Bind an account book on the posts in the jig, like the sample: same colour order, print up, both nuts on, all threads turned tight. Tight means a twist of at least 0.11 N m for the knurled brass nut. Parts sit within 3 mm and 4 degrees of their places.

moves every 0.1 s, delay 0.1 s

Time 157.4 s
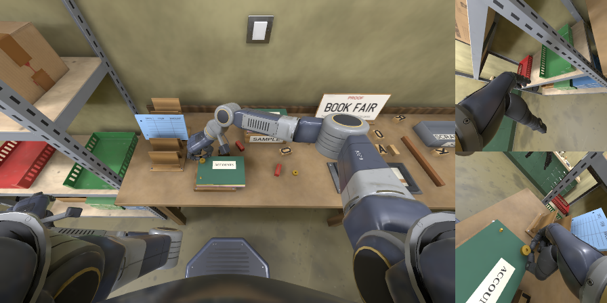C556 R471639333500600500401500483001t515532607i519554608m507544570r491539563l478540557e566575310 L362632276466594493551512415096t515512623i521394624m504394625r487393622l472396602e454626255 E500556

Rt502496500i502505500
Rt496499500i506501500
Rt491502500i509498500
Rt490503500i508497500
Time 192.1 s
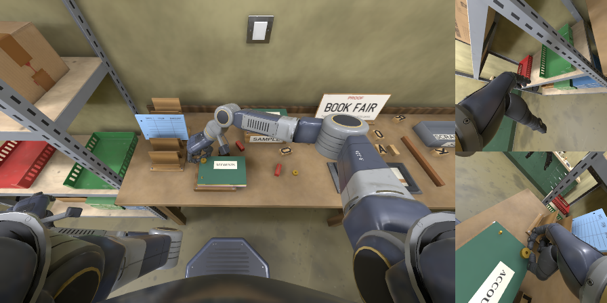C556 R470640333500600500401500483000t512534607i524552608m507544570r491539563l478540557e566576310 L362632276466594493551513415096t515512623i521394624m504394625r487393622l472396602e454626255 E500556

Rt501499499i500502499
Rt499494501i502507501
Rt499492501i502508501
Rt501494501i500507502
Rt505496500i497504500
Rt507498500i494502500
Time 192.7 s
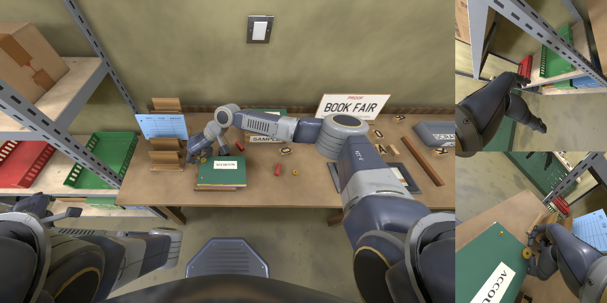C556 R470639333500600500401500483010t510527608i525560609m507544570r491539563l478540557e566576310 L362632276466594493551513415096t515512623i521394624m504394625r487393622l472396602e454626255 E500556

Rt508499500i494501500
Rt500501500i500501500m500500501
Rt503502499i498505499m500500504r500500502l500500502
Rt504502499l501499503
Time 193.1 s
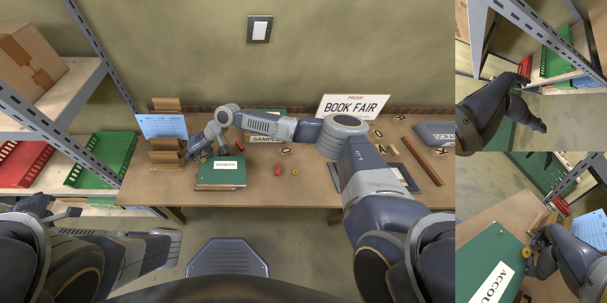C556 R471640333500600500401500483012t514526608i519562609m507544570r491539563l478540557e566575310 L362632276466594493551512415096t515512623i521394624m504394625r487393622l472396602e454626255 E500556

Rt506501498i498504499
R501499497t506499499i499503500r499501501
R503498496t506499498i499502500r499501501
R506497495i499501500
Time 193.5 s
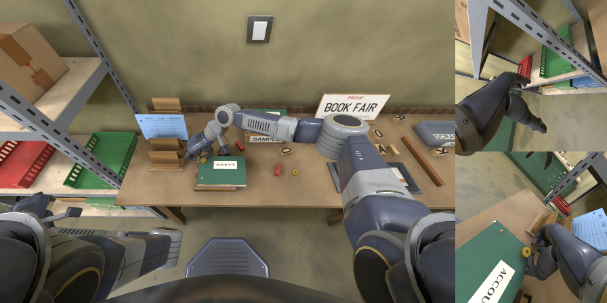C556 R471640333500600500401500483014t514527607i518567608m507544574r490540565l479539559e566576310 L362632276466594493551513415096t515512623i521394624m504394625r487393622l472396602e454626255 E500556

R507498493t506499499
R505498493
R504499495t501500500
Rt498500501
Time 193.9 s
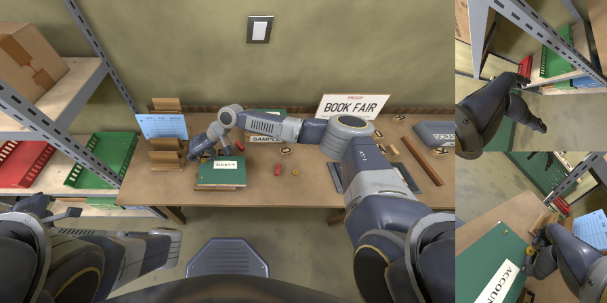C556 R473639331500600500401500483016t520525606i517568608m507544574r490540566l479539560e568576310 L362632276466594493551513415096t515512623i521394624m504394625r487393622l472396602e454626256 E500556

R501500499t497500501
hold
hold
R501499500t499504500i500497500
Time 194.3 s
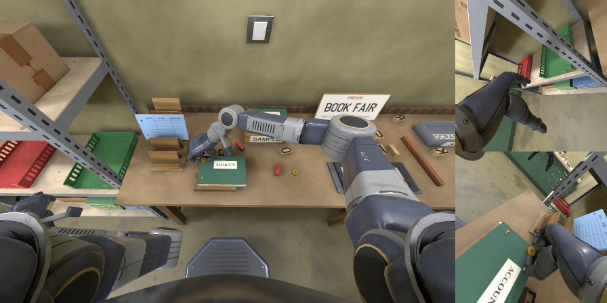C556 R474639331500600500401500483016t518525607i517568608m507544574r490540566l479539560e569576309 L362632277466594493551513415096t515512623i521394624m504394625r487393622l472396602e454626255 E500556

R501499501t500505500i501495500
hold
R500500499500501500500t500503500i500495500
R500500499500507500500i500495500e504496500
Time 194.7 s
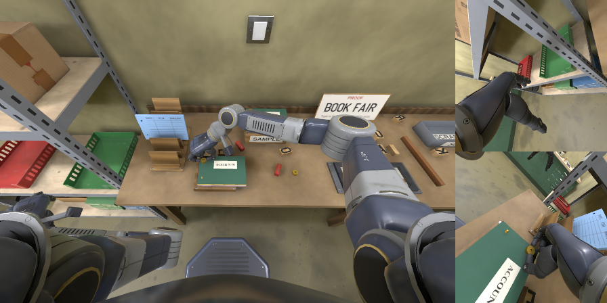C556 R474639331500600500401500483009t518530607i518564608m507544574r490540566l479539560e569576309 L362632277466594493551513415096t515512623i521394624m504394625r487393622l472396602e454626255 E500556

R500499499500514500500t500498500i500499500
R500499499500518500500t501505497i501494497m500500499r500500499l500501499
R500500500501519500500t502513494i503489493m500500497r500500497l500500497e505487502
R499500499501518500500t502518491i503485491l501500497
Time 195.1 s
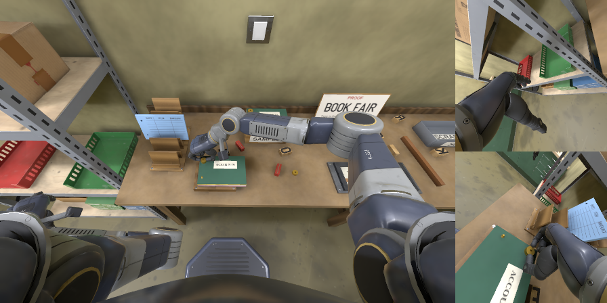C556 R473639331500600500400500505008t517529606i518561607m507544573r490540565l479539559e571573309 L362632277466594493551513415096t515512623i521394624m504394625r487393622l472396602e454626255 E500556

R499500499500518500500m500500497r500500497l501500497
R499500499500518500500i502484491m500500497r500500497l501501497
R498500499500518500500t505519490i503482490m500500497e497490503
R498500499500518500500m500500497r500500497l500500498
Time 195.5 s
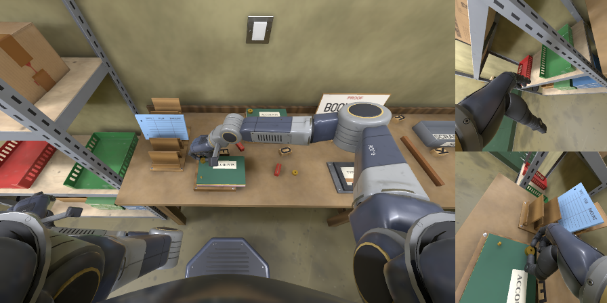C556 R473639332500600500405500531007t514530607i520562608m507544569r490540561l479540555e572568311 L362632277466594493551513415096t515512623i521394624m504394625r487393622l472396602e454626256 E500556

R498501499500518500500m500500497r500501497l500500498
R499501498500519500500m500500497l500500498
R500501498500519500500e497510499
R500501498500518500500t507519489m500500497r500501498l500501498
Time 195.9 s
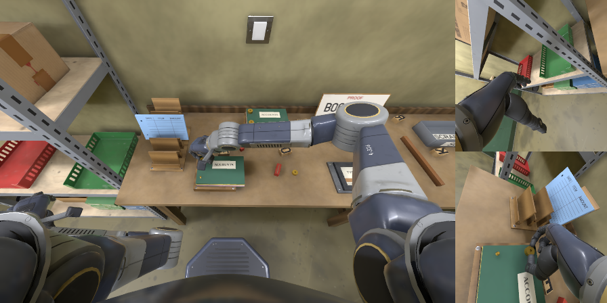C556 R473639332500600500417500556007t513531607i520561608m507544566r490541558l479540553e571568311 L362632277466594493551513415096t515512623i521394624m504394625r487393622l472396602e454626256 E500556

R500501498500517500500
R500501499500511500500
Rt508518489m500501499r500501499l500501499
hold
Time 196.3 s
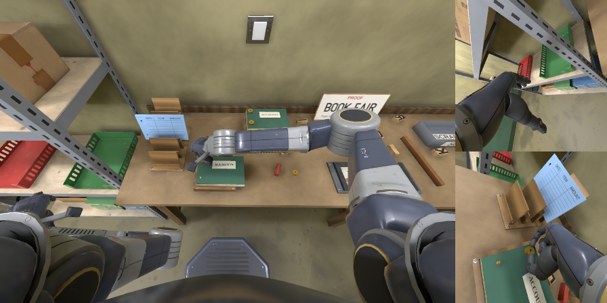C556 R473639331499600500429499570007t513531607i520561608m507544563r490541556l478541551e570571310 L362632277466594493551513415096t515512623i521394624m504394625r487393622l472396602e454626256 E500556

R499501499
hold
Rt509519489r499501500
R500501499500502500500
R500501499500508500500e495502501
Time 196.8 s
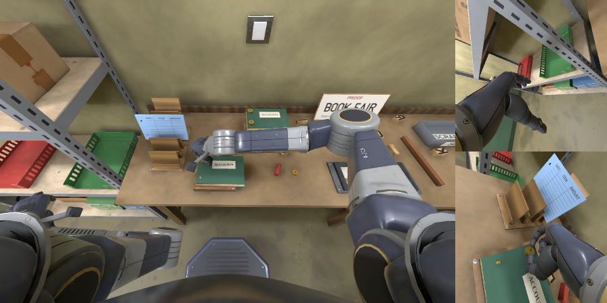C556 R473639332499600500429499571007t514531607i520561608m507545563r490543556l478541551e569572310 L362632277466594493551513415096t515512623i521394624m504394625r487393622l472396602e454626256 E500556

R500501499500514500500
R500501498500516499500
R500501498499517499500
R501501498499517500500t510519489
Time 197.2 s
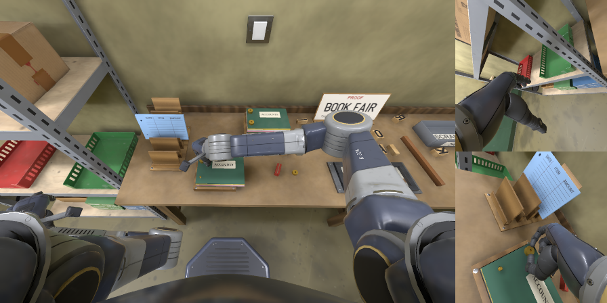C556 R473638331499600501444499583007t514531607i520561608m507545563r490543556l478541551e567573311 L362631277466594493551513415096t515512623i521394624m504394625r487393622l472396602e454626255 E500556

R501501498500517500500
R501501498500517499500e485505501
R501501498500516499500
R501501499500510499500
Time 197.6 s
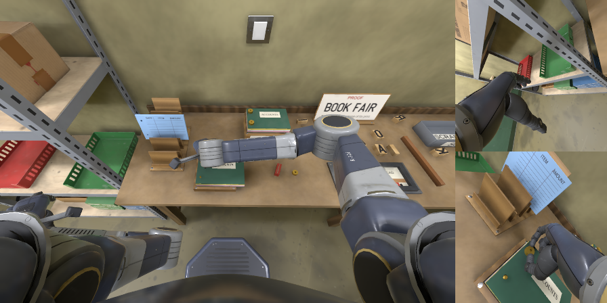C556 R473639331499600500465499594007t516531607i521562609m507545563r490543556l478541551e562577311 L362632277466594493551513415096t515512623i521394624m504394625r487393622l472396602e454626255 E500556

hold
hold
Rt507515493i500484490
Rt503505498i500495498
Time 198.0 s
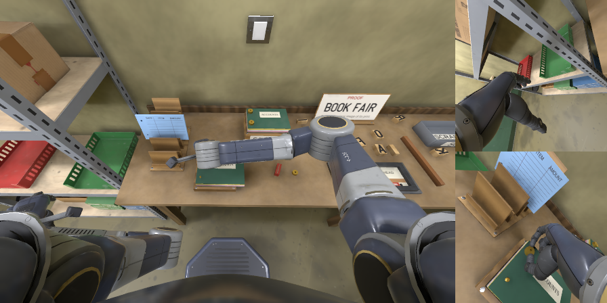C556 R473638331499600501470499595007t516531607i521562609m507545563r490543556l478541551e560577311 L362632277466594493551513415096t515512623i521394624m504394625r487393622l472396602e454626256 E500556

Rt498499500i498501500
Rt497498500i495503500
Rt498496500i498504500
Rt499495500i499505500
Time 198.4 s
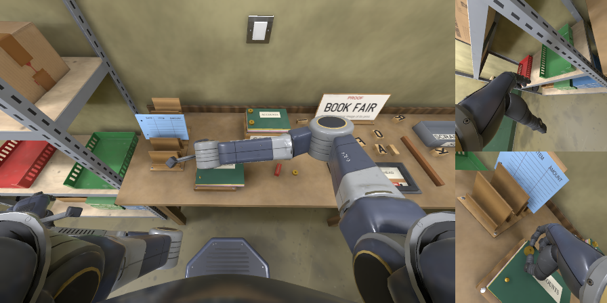C556 R473639331500600501471499596010t516529607i521563609m507545563r490543556l478541551e560577311 L362632277466594493551513415096t515512623i521394624m504394625r487393622l472396602e455626256 E500556

Rt500493501i498509500m500499505r500498503l500499503
Rt501496500i498506499m500499506r501497504
Ri497504499m500500506r500499505l501498506
Rt501500499m499500506r500500503l501499503
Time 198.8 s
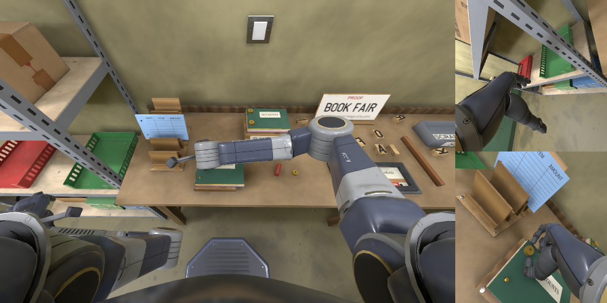C556 R473639331500600500471500596020t516523607i519571608m507544567r490541559l478540553e560577311 L362632277466594493551513415096t515512623i521394624m504394625r487393622l472396602e454626255 E500556

Rm499500505r500500502
Ri499499500m500499504r500500502l500500502e503517493
Rr500500502e504533486
Rm500500501r500500502e502538482
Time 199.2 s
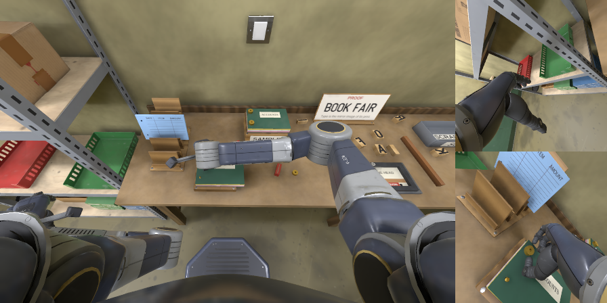C556 R473639331500600500471500596019t516523606i517571608m506543573r490541562l478539557e560580309 L362632277466594493551513415096t515512623i521394624m504394625r487393622l472396602e454626255 E500556

R501500499r500500502l501500502e500536480
Rr500500502e497535478
Re495533477
Rr500499501l500500501e493531476
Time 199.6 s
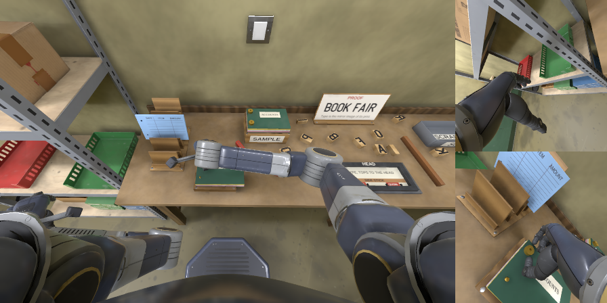C556 R473639331500600500471500596019t516523606i517571608m506544574r490541565l479539559e560596301 L362632277466594493551513415096t515512623i521394624m504394625r487393622l472396602e454626255 E500556

Re491528476
Re489526475
Re488523475
Re487520476
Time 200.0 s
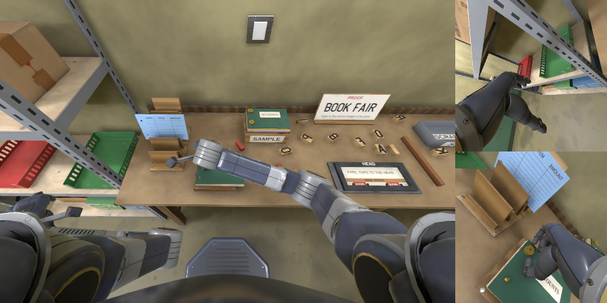C556 R473639331500600500471500596019t516523606i517571608m506544574r490540566l479539560e556609290 L362632277466594493551513415096t515512623i521394624m504394625r487393622l472396602e454626255 E500556

R502497499e489514482
R502490499e494505494
R507483498501499501500
R517479498502497502500
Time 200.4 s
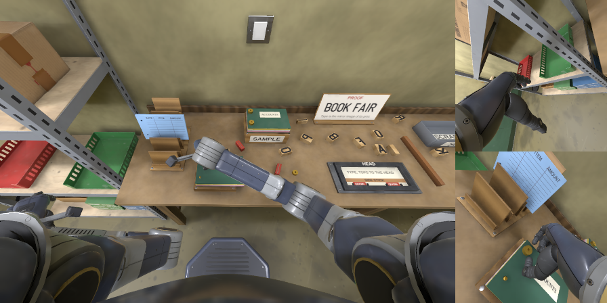C556 R474636331500600501470499596019t516523606i517571608m506544574r490540566l479539560e552615283 L362632277466594493551513415096t515512623i521394624m504394625r487393622l472396602e454626255 E500556

R529479497504494503500
R540482495507491504500
R547486493510489504500
R550490493511489503500
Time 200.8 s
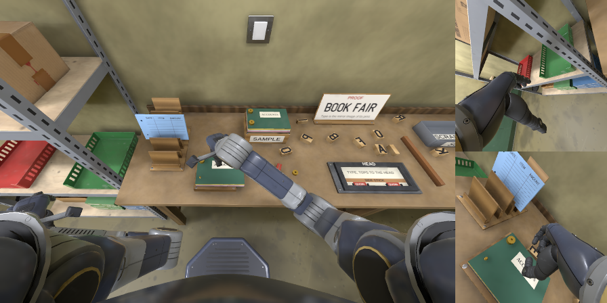C556 R488628330494599509461490591019t516523606i517571608m506544574r490540566l479539560e560619275 L362632277466594493551513415096t515512623i521394624m504394625r487393622l472396602e454626255 E500556

R550494493510489501500
R550497494510489499500
R550498495509489498500
R550499496506489496500
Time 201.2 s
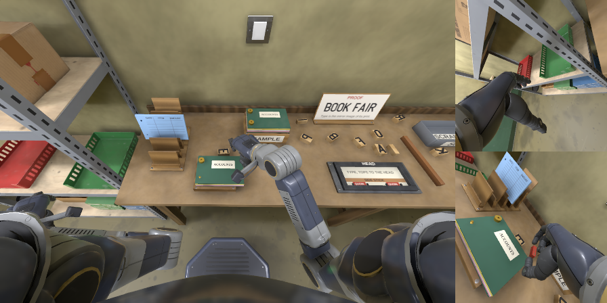C556 R509625328490597523447475581019t516523606i517571608m506544574r490540566l479539560e560628245 L362631277466594493551513415096t515512623i521394624m504394625r487393622l472396602e454626256 E500556

R551501496503489494500
R551502496499489493500
R551503496496488493500
R550504497494488493500
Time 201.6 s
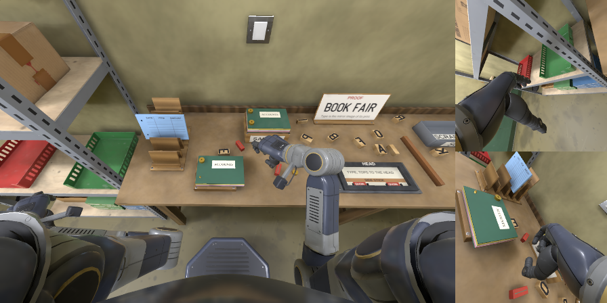C556 R531625327494597524432478570019t516523606i517571608m506544574r490540566l479539560e553628237 L362632277466594493551513415096t515512623i521394624m504394625r487393622l472396602e454626256 E500556

R549507497492489494500e544492518
R548511497490490496500e544489516
R546516497489490497500
R540521498490491498500
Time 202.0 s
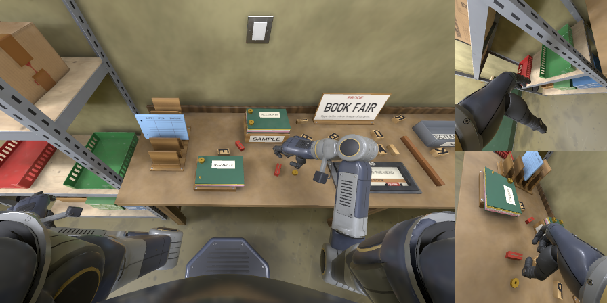C556 R553630326498599511420492560019t516523606i517571608m506544574r490540566l479539560e570625245 L362631277466594493551513415096t515512623i521394624m504394625r487393622l472396602e454626256 E500556

R531524498493493498500
R521527498496495499500
R512525498498497500500
R506518498499498500500
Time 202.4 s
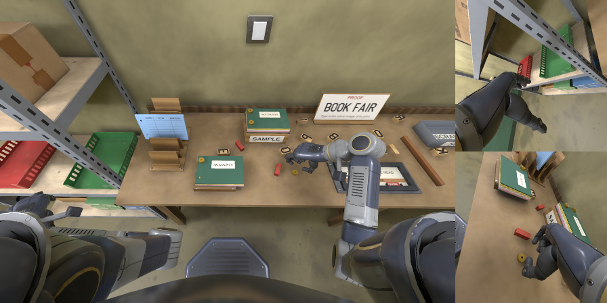C556 R565641325499600501414499552019t516523606i517571608m506544574r490540566l479539560e577623247 L362631277466594493551513415096t515512623i521394624m504394625r487393622l472396602e454626255 E500556

R504511499
R502506500
R501503499500500499500
R500502499
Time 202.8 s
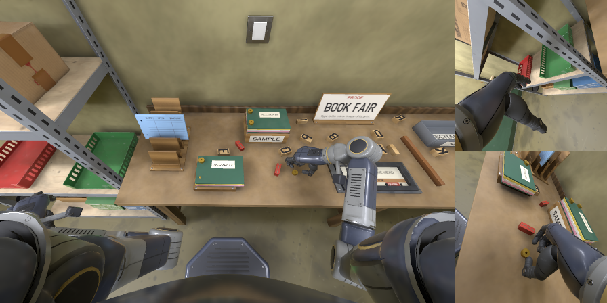C556 R567646325499600500414499550019t516523606i517571608m506544574r490540566l479539560e576623246 L362631277466594493551513415096t515512623i521394624m504394625r487393622l472396602e454626255 E500556

hold
hold
R500499499
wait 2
R500505500
R499511501
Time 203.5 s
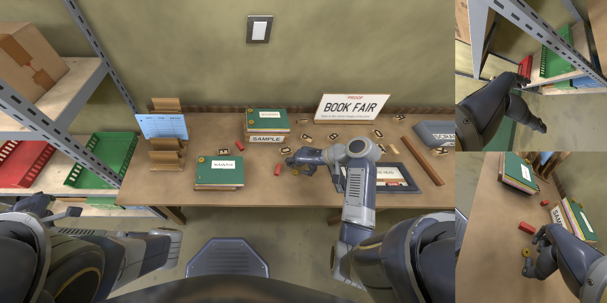C556 R567646325500600500414500550019t516523606i517571608m506544574r490540566l479539560e576623246 L362631277466594493551513415096t515512623i521394624m504394625r487393622l472396602e454626255 E500556

R499511501
R499508500
R500506499
R500505499
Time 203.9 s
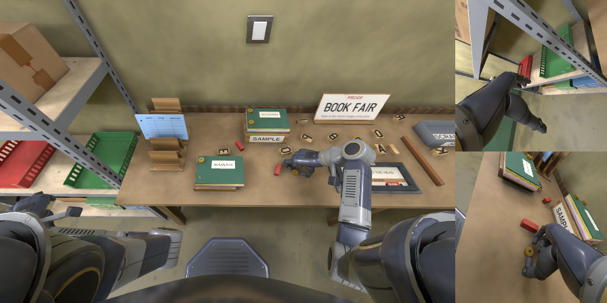C556 R567651325500600500414500550019t516523606i517571608m506544574r490540566l479539560e575624245 L362631277466594493551513415096t515512623i521394624m504394625r487393622l472396602e454626255 E500556

R500503499
R500502499
hold
hold
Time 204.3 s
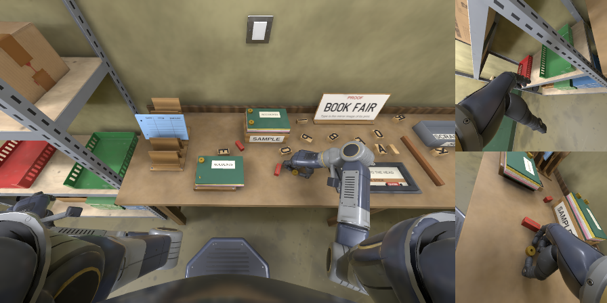C556 R567652325500600500414500550019t516523606i517571608m506544574r490540566l479539560e574624245 L362631277466594493551513415096t515512623i521394624m504394625r487393622l472396602e454626255 E500556

hold
Rt501505500i501495500
hold
Ri501495500
Ri500495500
Rt500501500i500495500
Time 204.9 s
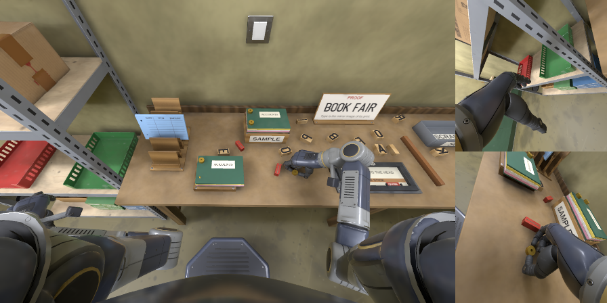C556 R567652325500600500414500550012t517527606i518566608m506544574r490540566l479539560e574624245 L362631277466594493551513415096t515512623i521394624m504394625r487393622l472396602e454626255 E500556

Rt500502500i500495500
Rt500503500i501495500
Rt500500499i500498499
Rt500502498i500497497m500500499r500501499l500500499
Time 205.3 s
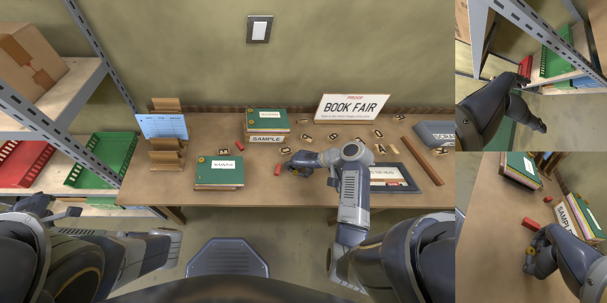C556 R567652325500600500414500550009t517529607i518562609m506543574r490540566l479539560e574624245 L362631277466594493551513415096t515512623i521394624m504394625r487393622l472396602e454626255 E500556

Rt501505497i501495496m500500497r500500497l501500497
R499495499
R499487499t500505498i501493497m500500497r500500497
R495478499501499500500m500500497r500500497l501500498
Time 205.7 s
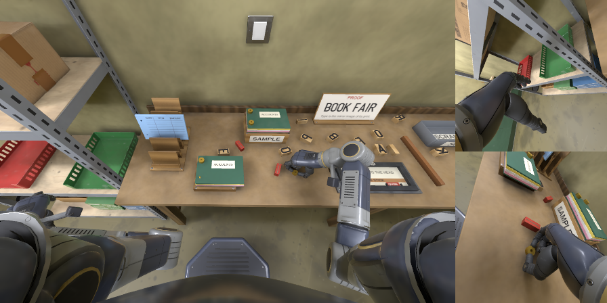C556 R566652325500600500414500550008t518530606i518562608m506544571r490540563l479539557e574624245 L362631277466594493551513415096t515512623i521394624m504394625r487393622l472396602e454626255 E500556

R488470497502497500500m500500497l500500498e510496504
R479464496504495500500m500500497r500500497l500500498
R470462494506494500500m500500497l500500498
R462465493508492500500m500500497r500501497l500501498
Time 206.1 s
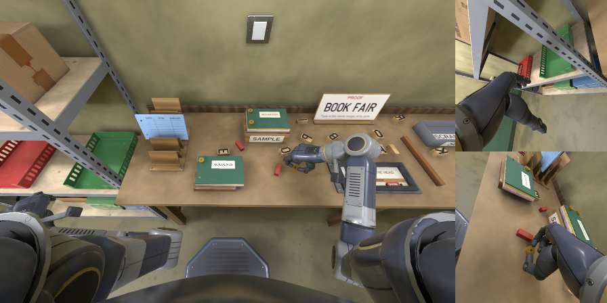C556 R561639325500600504412499547007t518530606i518562608m506544568r490540560l479539555e577623247 L362631277466594493551513415096t515512623i521394624m504394625r487393622l472396602e454626255 E500556

R456473492510490501500
R452481492511490502500m500501497r500501498l500501498
R450488491510489503500
R449493491508489503500
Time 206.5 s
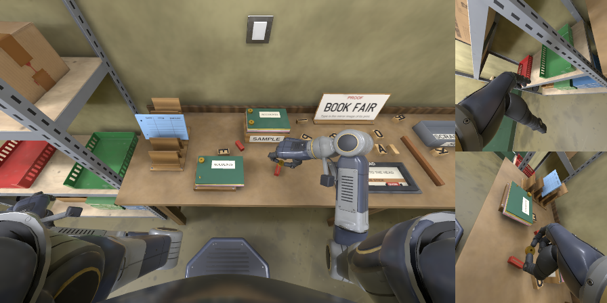C556 R542627322498598518406492533008t518531606i518562608m506544565r490541558l479540553e573624247 L362631277466594493551513415096t515512623i521394624m504394625r487393622l472396602e454626255 E500556

R448496492506489503500t499504498m500501499r499501499l500501499
R448498493503489502500e501498510
R448499493499488501500
R448500494496488499500r500502499
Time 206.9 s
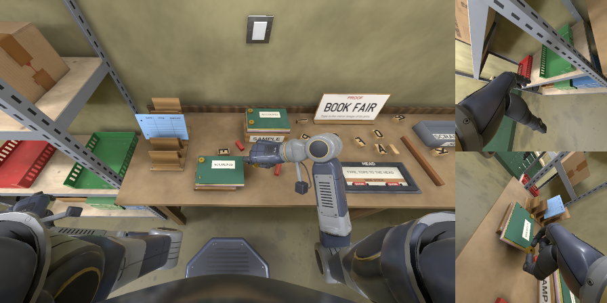C556 R519625319491596526402486516008t518531606i518562608m506545563r490542556l478541551e569625249 L362632277466594493551513415096t515512623i521394624m504394625r487393622l472396602e454626256 E500556

R448500494493489498500
R447501494492489497500
R446502495491489495500
R449503495491490494500
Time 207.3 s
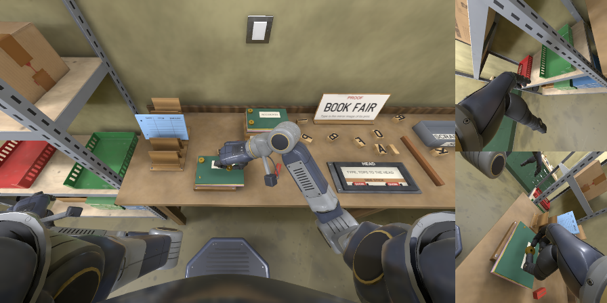C556 R496625316491598515400491499008t518531606i518562608m506545562r490543556l478542551e573619268 L362632277466594493551513415096t515512623i521394624m504394625r487393622l472396602e454626255 E500556

R454504496492491494500
R464506496494493495500
R478507497496495498500
R489506499
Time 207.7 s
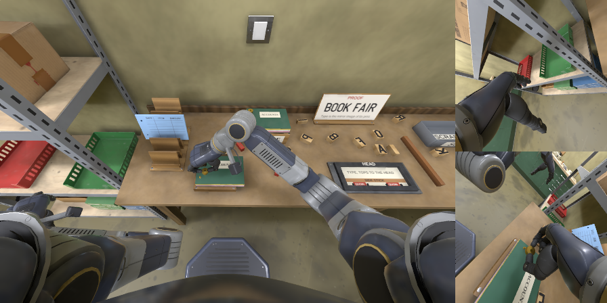C556 R476628313499600502401500486008t518531606i518562608m506545562r490543556l478542551e563610287 L362632277466594493551513415096t515512623i521394624m504394625r487393622l472396602e455626255 E500556

R495503500500499500500
R498501499
hold
hold
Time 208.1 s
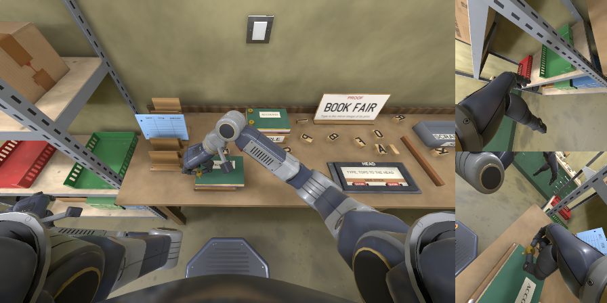C556 R472630313500600500401500483008t518531606i518562608m506545562r490543556l478542551e560609289 L362632277466594493551513415096t515512623i521394624m504394625r487393622l472396602e454626255 E500556

hold
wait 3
R500507500
R499515501
R499515501e502502497
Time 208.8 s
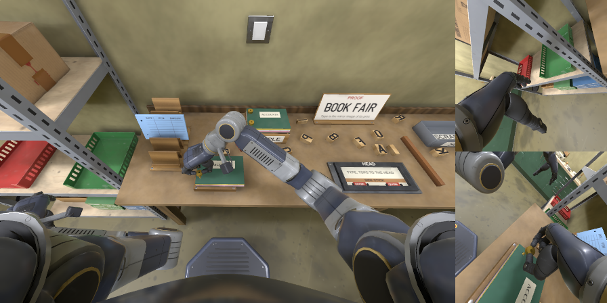C556 R472631313500600500401500483008t518531606i518562608m506545562r490543556l478542551e561610289 L362632277466594493551513415096t515512623i521394624m504394625r487393622l472396602e454626255 E500556

R500511500
R501508500
R501506499
R500503499
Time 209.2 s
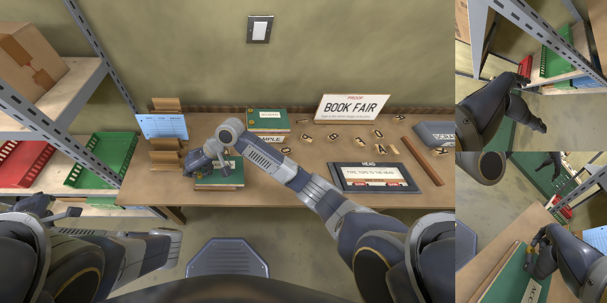C556 R472637314500600500401500483008t518531606i518562608m506545562r490543556l478542551e561611287 L362632277466594493551513415096t515512623i521394624m504394625r487393622l472396602e454626255 E500556

R500502499i502491496
hold
hold
hold
